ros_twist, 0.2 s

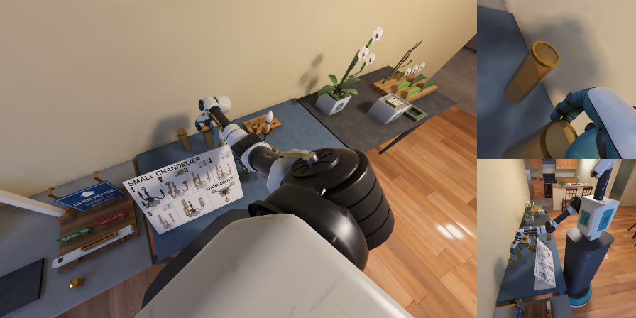R 605 -355 872, -1 0 -100, 92 38 -1, 60, tips 15 9 124, 24 84 125, 6 84 125, -10 40 66, -21 39 60. Base. Head -44 57. Camera 42 -53 1547, 39 -37 -84, -70 -72 0

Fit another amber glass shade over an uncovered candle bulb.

twist: {linear: {x: 0.000, y: 0.000, z: 0.000}, angular: {x: 0.00, y: 0.00, z: 0.00}}
gripper: {position: 0.050}
thumb: {thumb_x: 0.000, thumb_y: 0.024, thumb_z: 0.000}
index: {index_x: 0.000, index_y: -0.026, index_z: 0.000}
middle: {middle_x: 0.000, middle_y: -0.026, middle_z: 0.000}
ring: {ring_x: 0.000, ring_y: 0.000, ring_z: 0.000}
little: {little_x: 0.000, little_y: 0.000, little_z: 0.000}
cmd_vel: {linear: {x: 0.000, y: 0.000}, angular: {z: 0.00}}
head: {pan: 0.00, tilt: 0.00}
